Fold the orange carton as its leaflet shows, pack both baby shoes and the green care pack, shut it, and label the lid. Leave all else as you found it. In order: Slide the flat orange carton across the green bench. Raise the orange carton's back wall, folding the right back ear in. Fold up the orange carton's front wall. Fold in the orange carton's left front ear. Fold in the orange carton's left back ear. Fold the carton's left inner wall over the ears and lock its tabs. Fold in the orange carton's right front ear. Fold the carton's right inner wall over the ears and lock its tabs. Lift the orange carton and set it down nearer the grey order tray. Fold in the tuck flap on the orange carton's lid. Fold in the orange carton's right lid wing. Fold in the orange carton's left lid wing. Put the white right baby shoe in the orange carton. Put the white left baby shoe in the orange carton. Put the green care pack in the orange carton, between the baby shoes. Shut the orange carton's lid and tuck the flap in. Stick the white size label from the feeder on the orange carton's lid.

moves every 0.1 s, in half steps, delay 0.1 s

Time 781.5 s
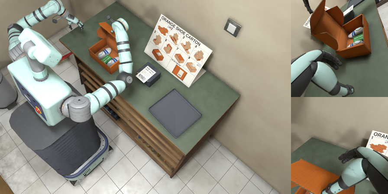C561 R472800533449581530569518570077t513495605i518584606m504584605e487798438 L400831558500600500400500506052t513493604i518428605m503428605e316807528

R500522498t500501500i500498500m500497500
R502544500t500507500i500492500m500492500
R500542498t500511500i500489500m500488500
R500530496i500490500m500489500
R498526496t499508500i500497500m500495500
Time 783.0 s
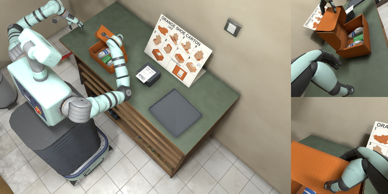C561 R465822525460582541570498571046t515509605i518567606m504569605e485820426 L400831558500600500400500506052t513493604i518428605m503428605e316807528

R464534463524500478500t497500500i500503500m499501500
R470538466524500478500i500504500m499502500
R474540470522500477500t497500500i500505500
R476538474517500479500i500502500
R477534478512500479500t498500500i500499500
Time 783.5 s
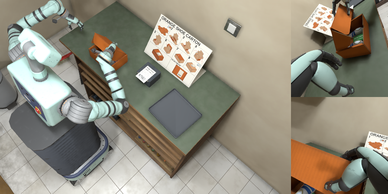C561 R457832518477579557567470568051t514507605i518571605m503572605e480834414 L400831558500600500400500507052t513493604i518428605m503428605e316807528

R481532481508502478500t499505500i500496500m500497500
R483532483506504478500t500511499i500493499m500495499
R483526485499506484500t501517498i500490499m500493499
R485520485493506489500t501517498m500492499
R487516487490506493500t501509499i500494500m500493500
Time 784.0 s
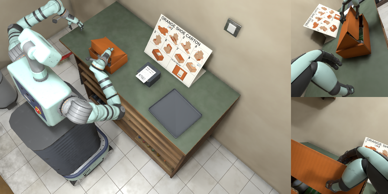C561 R453839514493580559563458565043t514514604i518566605m504572605e475840410 L400831558500600500400500507052t513493604i518428605m503428605e316807528

R487514487488504497500t500501500i499498500m500495500
R483510483476506506500e482500523
R479508481459506513500t500499500i499500500e483488543
R483508487451506517500t499501500i500501500m500495500e490474555
R490508495451504515500t499496500i501505500m500499500e498464560
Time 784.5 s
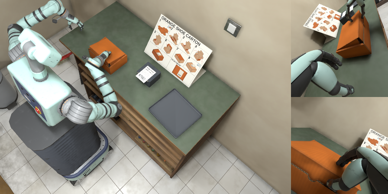C561 R449843510491592539568477570041t514513604i517565605m504570605e471840415 L400831558500600500400500506052t513493604i518428605m503428605e316807528

R496508500455502511500e506458557
R498504500465500508500m499501500e509462543
Rt500498500i500502500
hold
hold
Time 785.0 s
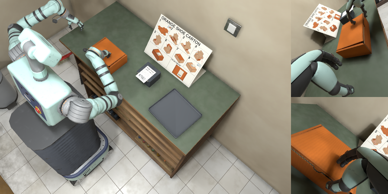C561 R448845509485598511570503572048t513509604i518570605m503570605e472831426 L400831558500600500400500506052t513493604i518428605m503428605e316807528

R500498498498500500500 L500496496
R502500498494500502500e507488509 L502496494
R502502498e510486507
Re506494502
R500502496
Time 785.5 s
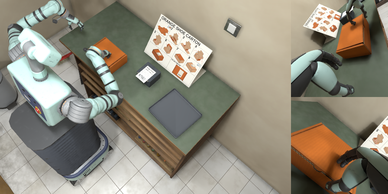C561 R448846509484598509570505571048t513509604i518570605m503569605e473830427 L400831558500600500400500506052t513493604i518428605m503428605e316807528

R500506496m501501500e510492501
R500506498e512490501
hold
hold
Rm500501501
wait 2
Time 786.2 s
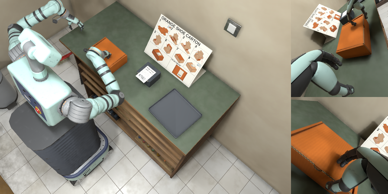C561 R448847509484598509570505571048t513509604i518570605m504569605e475829427 L400831558500600500400500506052t513493604i518428605m503428605e316807528

hold
Rm499502500 L500494496
hold
R500498496
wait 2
R509462491500502498500t500504500i500496500m500497500e523470510
R519430481502502496500t500510500i500490500m500491500e535460510
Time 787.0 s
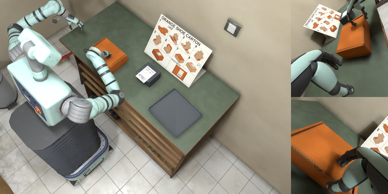C561 R448847509484598509570505571049t513509604i518570605m503571605e477826428 L400831558500600500400500506052t513493604i518428605m503428605e316807528

R534438466507500490500t500512500i500488500m500488500e537476489
R553460454511500483500t500507500i500492500m500491500
R574480439516502473500t500506499m500498499e543512433
R589494428518502465500t500499500i500498500m500498500
R596502422521502463500t500499500i500499500m500499500
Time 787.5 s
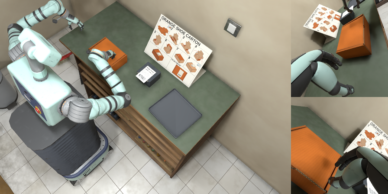C561 R463835498501598519570485570026t513521604i518558605m503560605e489825414 L400831558500600500400500507052t513493604i518428605m503428605e316807528

R598504421523504463500t501508498i500494498m500496499e563482380
R596504420520504465500t500501500i500499500m500498500e559466376
R592504420518502469500t500504500i500498500e547458375
R584504422514502475500t500509498i500494499m500497500e534452380
R571504425512502479500t500500501i500501500m501500500e521450393
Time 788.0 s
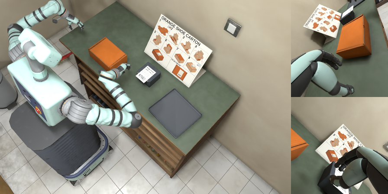C561 R490836477531587537562452562020t513523604i518555605m503557605e503816380 L400831558500600500400500507052t513493604i518428605m503428605e316807528

R552502443509502485500
R532502466505500492500i500504501m500501500
R515500485
R504498494
hold
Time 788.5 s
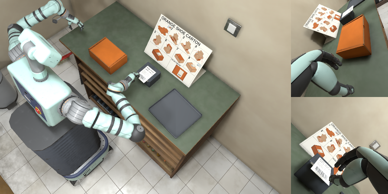C561 R501837467539582541557443559020t513523605i518556605m504557605e504810368 L400831558500600500400500506052t513493604i518428605m503428605e316807528

hold
hold
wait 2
R498498500
hold
hold
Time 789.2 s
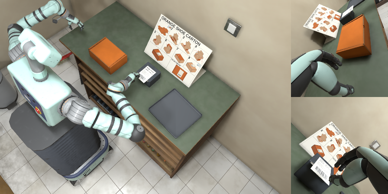C561 R501837467539582541557443559021t513523605i518556605m503557605e504810368 L400831558500600500400500506052t513493604i518428605m503428605e316807528

hold
R502528500519502481500t500503499
R506558504537502464500t500507498i500497499m500499500e464566494
R504566506539500463500t500502499i499500500m500501500e464566501
R505560510534500466500t500504499i500498500m500499500e467558514
R515540521524498478500t500506498i500496499m500498499
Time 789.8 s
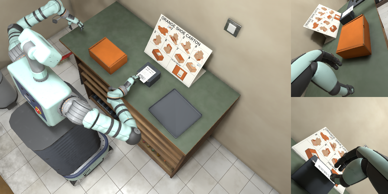C561 R503848469556560557542420543016t513527603i517555605m503557605e497824368 L400831558500600500400500506052t513493604i518428605m503428605e316807528

R526518530511498489500t501510497i500494498m500497499
R528506528504500496500t501507498
R525500522t500503500i500498500
R513496511t499489503i500505502m500500501
R506496504500500500500
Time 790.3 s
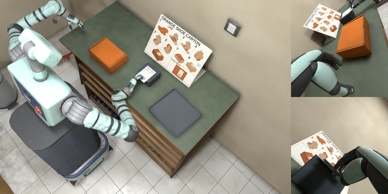C561 R509852476560550562535413536004t513535602i518550604m503554604e496826373 L400831558500600500400500506052t513493604i518428605m503428605e316807528

hold
Rt500496501
Rt500502500i500498500m500498500
Rt500505500i500496500m500496500
Ri500495500m500496500
Rt500504500i500495500m500496500
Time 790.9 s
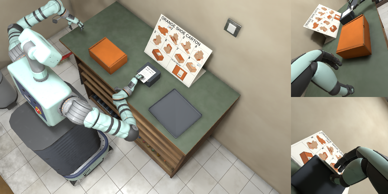C561 R509852476560550562535413536012t513527604i518552605m503552605e496826374 L400831558500600500400500506052t513493604i518428605m503428605e316807528

Rt500504500i500495500m500496500
Ri500495500m500496500
Rt500504500i500495500m500495500
Rt500504500i500495500m500495500
Rt500501500i500500499m500497500
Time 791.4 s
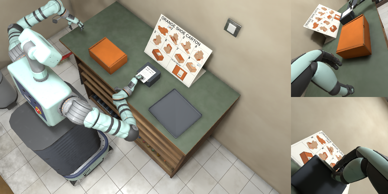C561 R509852476560550562535413536002t513532605i518546606m503546605e496826374 L400831558500600500400500506052t513493604i518428605m503428605e316807528

Rt501506498i500495498m500498499
R500500498t501514494i499491495m501496497
Rt502519491i499487494m501494496
Rt502516492
Rt501514494m500493496
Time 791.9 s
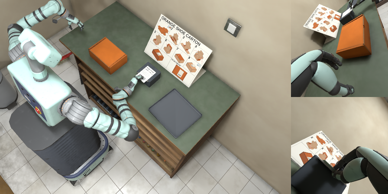C561 R509852476561550562535413536000t513535603i518545605m504546605e496826374 L400831558500600500400500506052t513493604i518428605m503428605e316807528

hold
hold
R493496491
R487490485
R476476474498500502500
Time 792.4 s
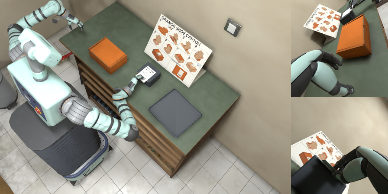C561 R509851476561550562535413535000t513535603i518545605m503546605e496826373 L400831558500600500400500506052t513493604i518428605m503428605e316807528

R466460464496500504500e506482474
R476446472491500507500e515470481
R487438485487500513500e519466487
R493436491485500517500e521464493
R494434494483500517500e522462500
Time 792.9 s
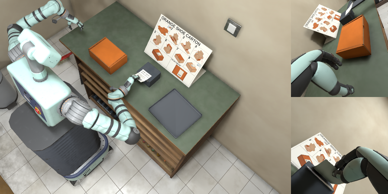C561 R503839470556559558542419542000t513536603i518543605m504544604e500818367 L400831557500600500400500507052t513493604i518428605m503428605e316807528

R493432491483500517500e522462504
R491436491483500517500e520464507
R494460494489500509500
hold
hold
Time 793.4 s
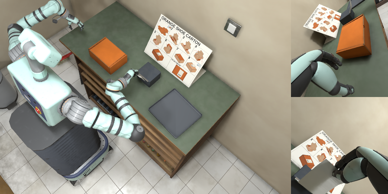C561 R501826468548573549551431552000t513536603i518543605m504544604e504811368 L400831558500600500400500507052t513493604i518428605m503428605e316807528

R500498498
R494496504 L504498496500502500500t500497500i500503500m500503500
R463492538 L527500490502514498500t500491500i500509500m500508500
R433488573502500498500e476566609 L549502481504526498500t500488500i500513500m500512500
R419488591504502496500e463566630 L560504480504532498500t500488500i500512500m500512500
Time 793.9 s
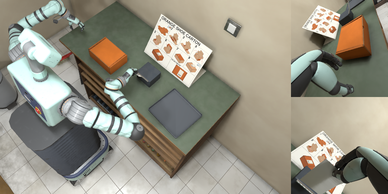C561 R498826472548573549551431552000t513536603i518543605m504544604e503815373 L403831557500600501401500511047t513491604i518431605m503431605e319808529

R415488592504500496500e451556631 L562506478504532498500t500498500i500501500m500501500
R416490588507500492500t503514494m500495498e445540620 L562504478506532496500t501490498i500506499m500503499
R416494586511500489500e442526612 L562502476506532496500t500498500i500502500m500503500
R416496586515498487500e439512604 L562502474506532496500t500497500
R416500586517498485500e437502596 L562504474504532496500t500494499i500504499m500503499
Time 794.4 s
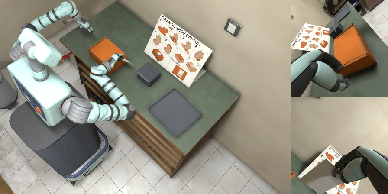C561 R474824500554566553546425547000t513536603i518543605m503544604e486829413 L422833551503600505410501543023t513478604i518443605m503442605e339812533

R422502585517498485500e438494586 L562502476504532496500t499500500i500500501m500501500
R431504575515498485500e441490574 L562502478506532498500t500495499i500503499m500502499
R448502555513498489500e454490555 L562504476506530498500t500503501i500498501m500500501
R466500534508498495500e472490534 L560502478506528496500i500499500
R485500515504498498500 L537498485504518498500
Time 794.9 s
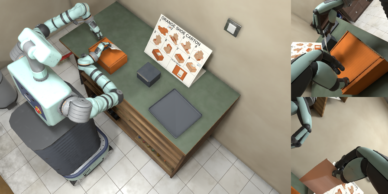C561 R457824520561552560536414537000t513536603i518543605m503544604e472828429 L437835546507599508425500566017t513475604i518445605m503444605e355813534

hold
hold
hold
hold
hold
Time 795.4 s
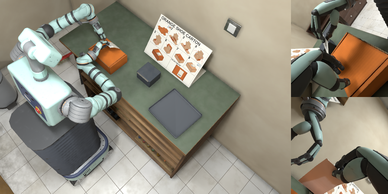C561 R454824522561550561535413536000t513536603i518543605m503544604e471827431 L442835545508599509431499572022t513478604i518444605m503444605e360812534

L500498496
R502496496
hold
hold
hold
R500510494502502500500
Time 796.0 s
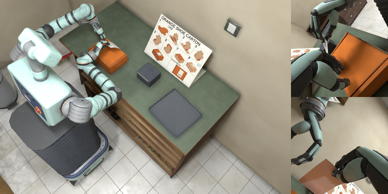C561 R455824522561550561535414536000t513536603i518543605m503544604e471827431 L442836544508599509431499572022t513478604i518444605m503444605e360812534

R501524490502504502500
R497530488502504502500
R493530487
R489528485
R485526481
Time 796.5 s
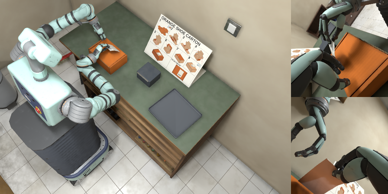C561 R454831520562550561537413534000t513536603i518543605m503544604e468831429 L442836544508599509431499572022t513478604i518444605m503444605e360812534

R483528481
R483530483 L507498490
R487532483e492510493 L533508460
R491530485 L559518428
R493532487 L568520419
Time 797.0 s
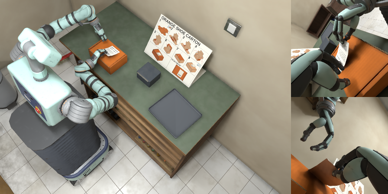C561 R450840516562550561537413534000t513536603i518543605m503544604e465835426 L445837541508599509431499572022t513478605i518444605m503444605e362813533

R495532490 L559520426
R496518494 L538528447500498498500
L516534469
R498498498 L501534482
L497528492
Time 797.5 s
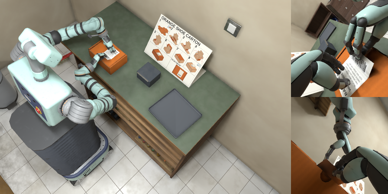C561 R449846514562550561537413534000t513536603i518543605m503544604e463838424 L458846525508599509430499571022t513478605i518444605m503444605e371821526

L496516496
hold
L498508498
Li501499501
Rt501511496i499491497m501496498 Li501498501
R500494498t500504499i499497499m500499499 L498512500
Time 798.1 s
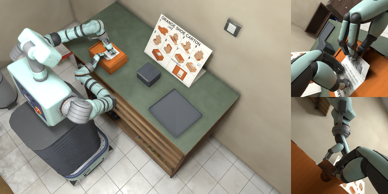C561 R449846514562550561537413534000t513535603i519543605m503544604e463838424 L458848524509599508430500571022t512479605i517445605m503444605e371821526

R500490498t500499500i500501500m500501500 L498514500
R500490498t500499500i500502500 L498516500t501499500i501497501
R498492498t500499499i500503499m500502500
R498492496t500499499i500503500m500503500
Rt500496499i500506500m500506500 Li501496501
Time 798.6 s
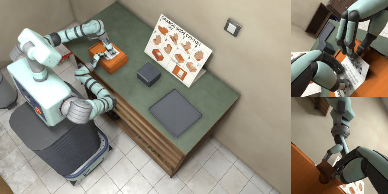C561 R449845514562550560537413534003t513530604i518546604m503546604e463837425 L458848524509599508430500571022t512479604i517445605m503444605e371821526

R496492496t499496500i500506501m500506501
Rt499496500i500505501 Lt501498500
Rt499497500
Ri499502500 Li501495502
Rm500501500
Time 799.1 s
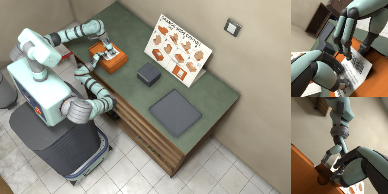C561 R448845514562550560537413534016t513524605i518552605m503552605e463838424 L458848524509599508430500571022t512478604i518445605m503444605e371821526

hold
hold
R496494496t499501499 Li502494501
R494492494t500502499
R491490489
R487488485t500504500 Lt501498500i501494502
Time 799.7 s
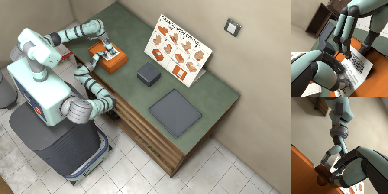C561 R448844514562550560537413534018t513522604i517553605m503553605e463838424 L458848524509599508430501571022t513478605i518444605m503444605e371821526

R483488481 Li500494502
R478488476t499505499
R478490474t500504499e494506494 L498516500i500493501
R483494481t500501500
R491496489
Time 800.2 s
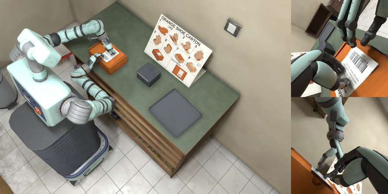C561 R443842508562550561537413534013t512527604i517553605m503553605e462840422 L457848524509599508430501571020t513477604i518444605m503444605e371822526

hold
Lt500501500
hold
R502498500 Li500493502
Lt500501500
hold
R502498502 Lt500502501
hold
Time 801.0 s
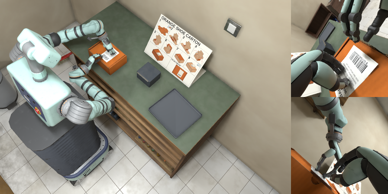C561 R442842508562550561537413534014t512526604i517553605m503553605e461840422 L457848524509599508430501571021t513477604i518444605m503444605e371822526

Li501492502
Lt500502500i501491502
hold
R514498479500488500500 L500508502e502508494
R536494444498466498500 L500494500t500502500
R560490420496452500500e654442421 L506486502t500501500i500492501
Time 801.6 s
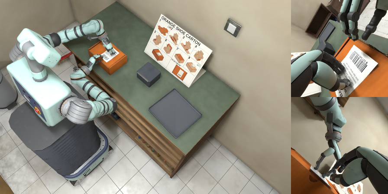C561 R445842503555550567532413538014t512526604i517553605m503553605e472838417 L457847524509599508430501571024t513479605i518440607m503444605e371822526

R576490413490452503500e661406411 L514482507t500499500i500495500
R586490418483458507500e645378406 L517486513502502500500i499504499
R589488426479462509500e621358404 L519496519i500507499
R593488432475464508500e593344400 L517508517i500507499
R595490434475466508500e563340396 L507520509i500504499
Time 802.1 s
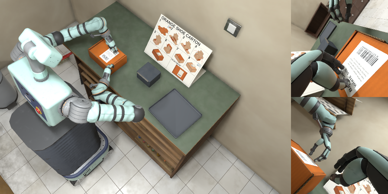C561 R467840483522563574517423561014t512526604i517553605m503553605e508805391 L462847528508599508431500572023t513478605i518442606m503444605e376819526

R574490449479476507500e532378418 L500518502
R534494472490488503500e511442461 L496514500
Re503486490 L496504502
L494490502
L481480487
